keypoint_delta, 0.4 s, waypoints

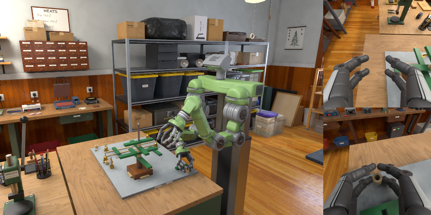R 160 704 1213, 22 55 -81, -96 0 -27, 1, tips 19 -9 144, 18 8 143, -18 18 146, -18 -17 146. L 10 446 1022, -61 70 -36, -50 0 86, 38, tips 18 27 147, 18 -27 147, -18 -26 147, -18 27 146. Base. Camera 749, 0 25 97, 100 0 0

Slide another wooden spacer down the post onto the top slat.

R500500500513500504487500496t500494503i500508504m500496500r500501501 L500500500502500496498500504t500500501i500500500m500500500r500500500 B500500500
